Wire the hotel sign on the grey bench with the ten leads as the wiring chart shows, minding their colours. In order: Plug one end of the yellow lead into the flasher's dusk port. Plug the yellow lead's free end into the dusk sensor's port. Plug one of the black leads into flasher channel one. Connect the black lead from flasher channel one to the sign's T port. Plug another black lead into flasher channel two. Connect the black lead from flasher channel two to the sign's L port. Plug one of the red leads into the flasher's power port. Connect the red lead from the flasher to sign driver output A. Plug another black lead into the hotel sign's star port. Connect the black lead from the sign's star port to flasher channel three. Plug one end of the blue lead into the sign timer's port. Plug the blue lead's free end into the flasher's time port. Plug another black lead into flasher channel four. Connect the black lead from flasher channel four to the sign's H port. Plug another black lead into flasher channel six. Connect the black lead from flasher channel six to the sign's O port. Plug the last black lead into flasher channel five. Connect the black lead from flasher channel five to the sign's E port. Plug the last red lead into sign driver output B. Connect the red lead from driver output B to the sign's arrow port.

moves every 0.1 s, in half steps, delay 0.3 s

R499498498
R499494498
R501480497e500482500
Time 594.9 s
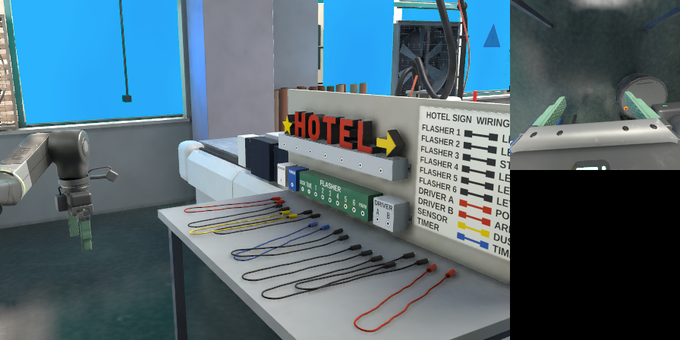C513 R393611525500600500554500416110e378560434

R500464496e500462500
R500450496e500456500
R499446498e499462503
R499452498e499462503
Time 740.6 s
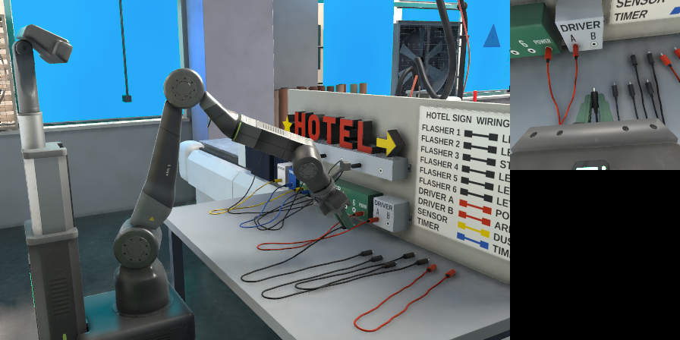C513 R562617571552582525543500410012e454521564

R459428558
R458438565
R460452573
R461464579
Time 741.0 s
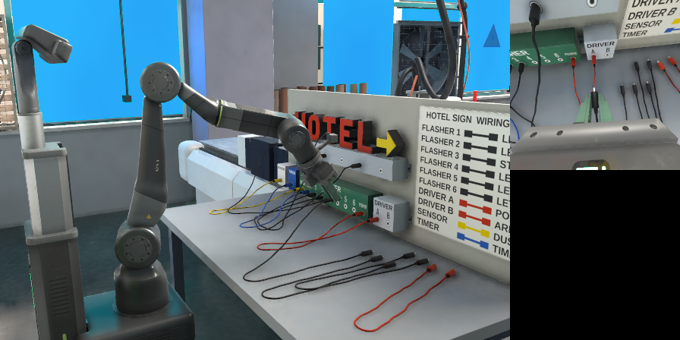C513 R554600580552582525543500410012e439517564

R462478586
R461490588
R460504586
R462514581
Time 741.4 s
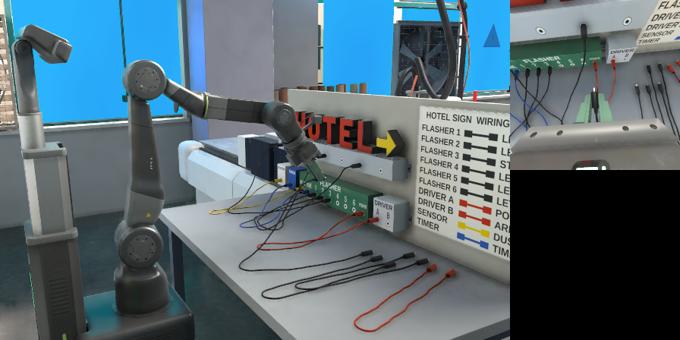C513 R545590597552582525543500410012e429516564

R477528571502500499500
R496542560
R520554550
R541562542
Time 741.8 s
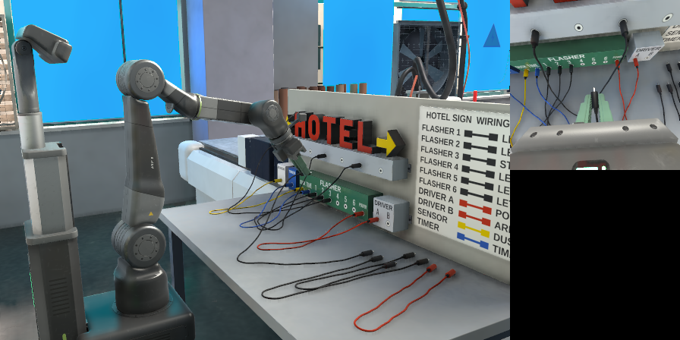C513 R537592616552582524543500410012e426516565

R552568537
R554568533
R550562529
R543554524
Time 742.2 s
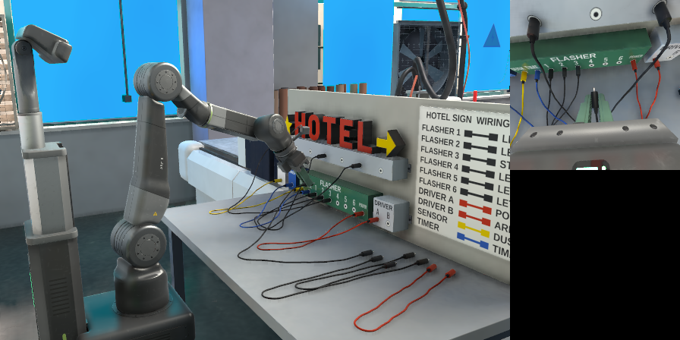C513 R543605627552582525543500410012e436518573

R536542518
R526534512
R515522508
R508510503
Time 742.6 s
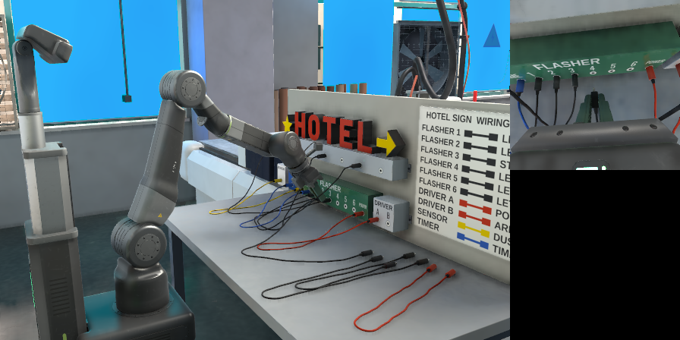C513 R554618633552582525543500410012e450523583

R503504501
hold
hold
R499498498
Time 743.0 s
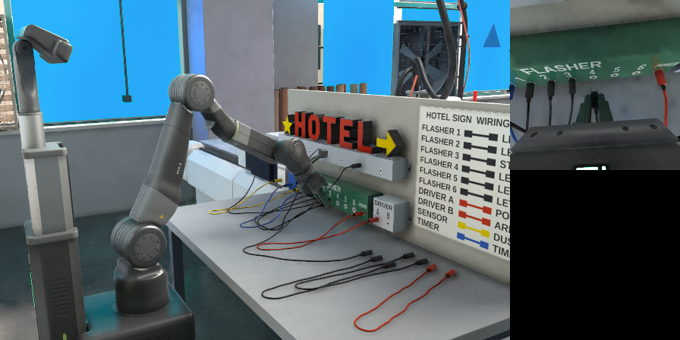C513 R557623635552582525543500410012e455526587

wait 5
R498498496
hold
hold
hold
R504498503
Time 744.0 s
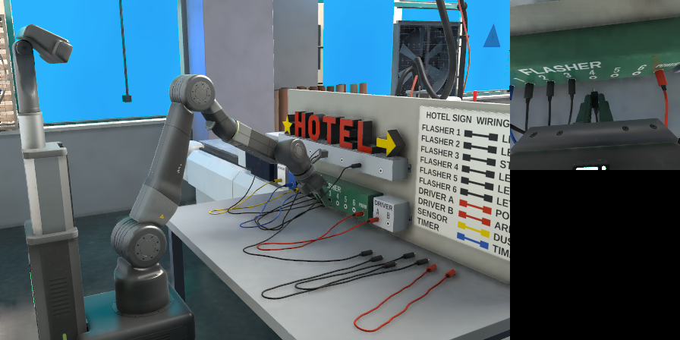C513 R557623635552582525543500410012e456526587

R509498505
R515500508
R519498511
R519498511
R520498508501500497500
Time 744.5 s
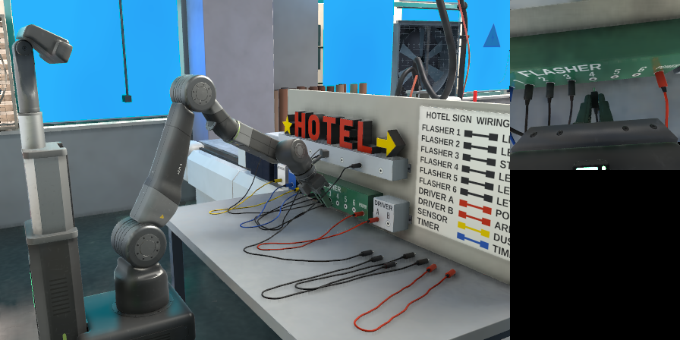C513 R558623635552582525543500410012e457526588

R520498508
R521498510501500497500
R521498510503500496500
R521498510
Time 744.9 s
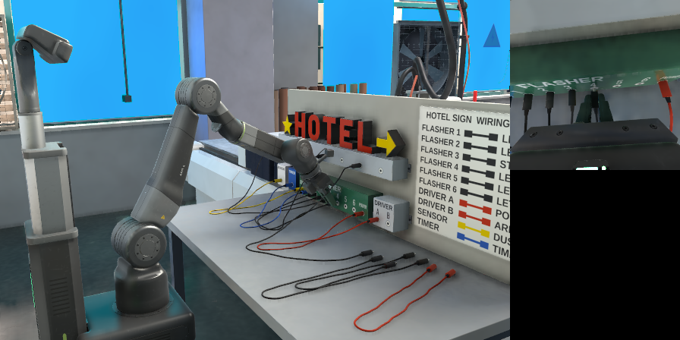C513 R563623637552582525543500410012e460528590

hold
hold
R509498505503500496500
R497498499501500497510
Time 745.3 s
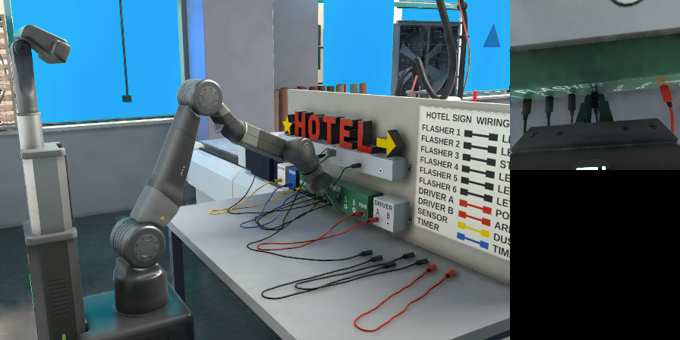C513 R564623638552582525543500410012e461529591

R496498497499500498509
hold
R497498499
R497498499502500499500
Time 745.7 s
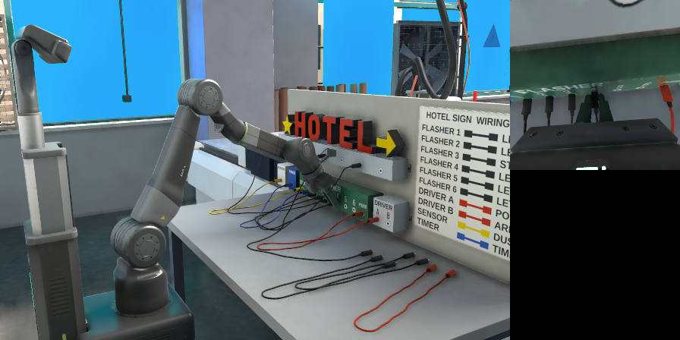C513 R564623638552582525543500410012e461529591

hold
hold
hold
hold
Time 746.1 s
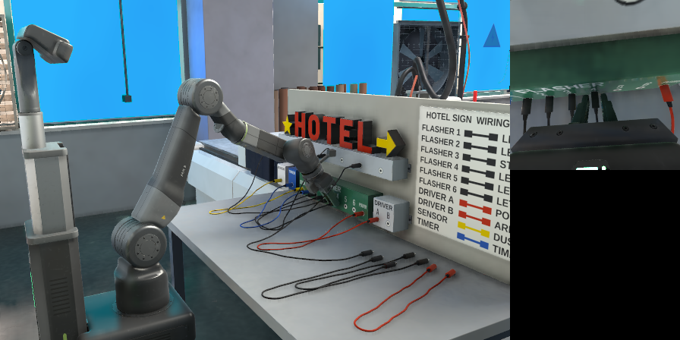C513 R564623638552582525543500410021e461529591

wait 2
R491492495
R482482491
R470468484
R460456477
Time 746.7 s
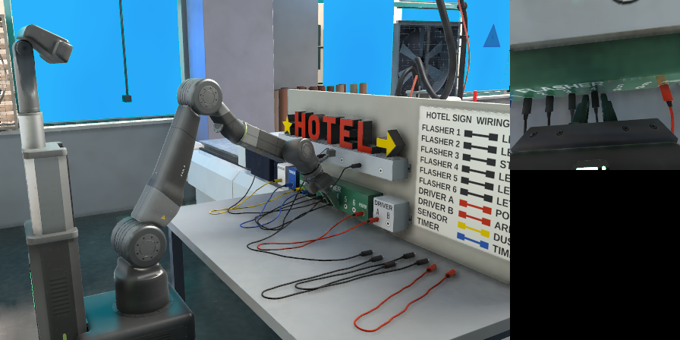C513 R564623638552582525543500410021e461529590

R447442468
R439432463
R437426458
R441430453
